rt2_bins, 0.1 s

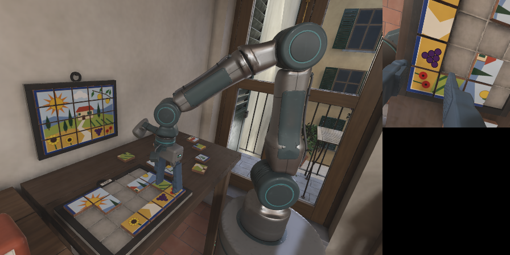R 364 159 922, 5 1 -100, 100 -6 5, 61. Base. Camera 27 610 1332, 44 -83 -35, -86 -50 10

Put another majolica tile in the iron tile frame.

0 129 111 128 128 128 128 83 128 128 128
